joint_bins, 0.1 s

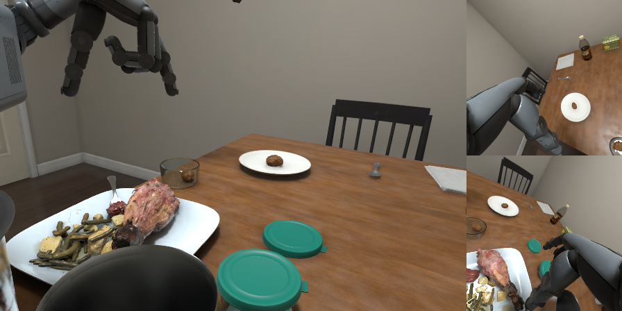R joints -23 69 53 133 82 -90 21, 404 -443 254, 0 0 -100, 100 0 0, 71, tips 17 -13 122, 29 105 124, 6 44 80, -13 40 70. L joints 118 32 -67 54 -100 92 -133, 602 -73 433, 0 0 -100, -100 0 0, 96, tips 17 13 122, 29 -106 123, 6 -107 125, -18 -107 121. Torso joints 523. Camera 422 -839 294, 29 91 -31, 96 -29 4

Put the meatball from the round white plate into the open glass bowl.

128 128 128 128 128 128 128 186 128 128 128 128 127 129 128 128 128 128 128 128 128 128 128 128 128 128 128 255 128 128 128 128 128 128 128 128 128 128 128 128 128
